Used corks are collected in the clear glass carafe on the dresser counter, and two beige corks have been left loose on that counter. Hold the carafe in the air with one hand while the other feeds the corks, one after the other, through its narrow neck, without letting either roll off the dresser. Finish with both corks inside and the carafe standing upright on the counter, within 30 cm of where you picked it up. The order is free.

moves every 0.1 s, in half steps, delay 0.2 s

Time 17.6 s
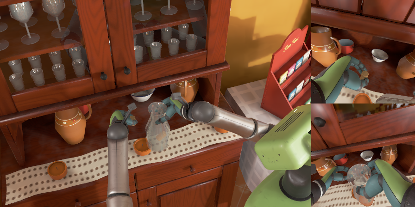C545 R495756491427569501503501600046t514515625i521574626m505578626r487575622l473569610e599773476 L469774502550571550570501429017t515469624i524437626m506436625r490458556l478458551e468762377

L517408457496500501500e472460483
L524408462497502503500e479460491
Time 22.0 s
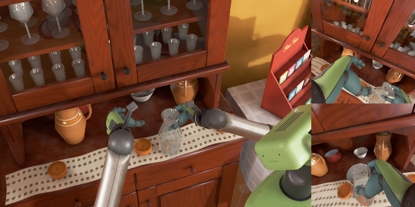C545 R507772497428569502503500600046t516515625i521574626m505578626r488574622l473569610e617780474 L474731464547560565581500441070t515496625i524411626m506411625r490460566l478461560e455754351

Rt499500500i499500500m500499500r499500500
Rt500499500i500501500m500501500r500501500l500501500
Rt500499500i500502500m500502500r500502500l500502500
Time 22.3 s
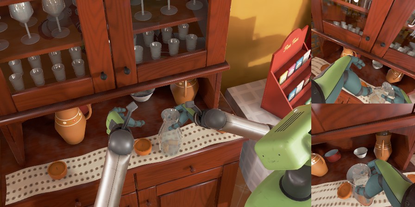C545 R507772497428569502503500600047t516514625i521574626m504578626r488574622l473569610e617780474 L474731464547560565581500441070t515496625i524411626m506411625r490460566l478461560e455754351

Ri500502500m500503500r500503500l500503500
Rt500499500i500503500m500503500r500503500l500504500
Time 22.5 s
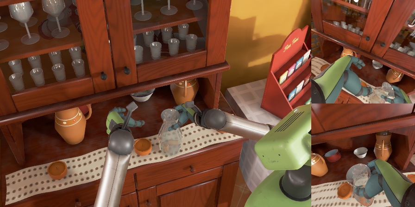C545 R507772497428569502503500600050t516511625i521575626m505579626r487575622l473569610e617780474 L474731464547560565581500441070t515496625i524411626m506411625r490460566l478461560e455754351

Rt500494499i500508500m500507500r500508500l500513500
Rt499492499i500510500m500509500r500510500l500515500
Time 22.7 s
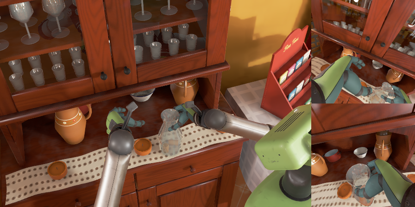C545 R507772497428569502503500600053t516511625i521576626m505581626r488577622l473571610e617780474 L474731464547560565581500441070t515496625i524411626m506411625r490460566l478461560e455754351

Rt499496500m500506500
Rt499500500m500501499
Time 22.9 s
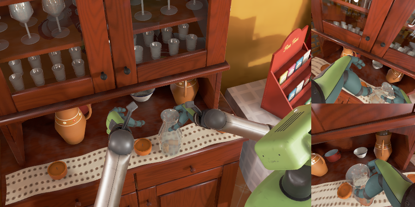C545 R507772497428569502503500600064t516506624i521583626m504587626r488584622l473583610e617780474 L474731464547560565581500441070t515496625i524411626m506411625r490460566l478461560e455754351

R504496500t500498500i500506500m500503499r500506500l500506498
R511490500t500492500i500511500m500509500r500511500l500511496
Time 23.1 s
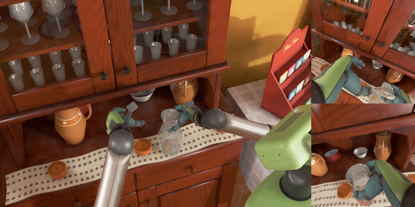C545 R507772497428569502503500600068t515505624i521586626m504589626r487587622l473587610e617780474 L474731464547560565581500441070t515496625i524411626m506411625r490460566l478461560e455754351

R523484499t500488500i500512500m500512500r500512500l499512495
R539476500
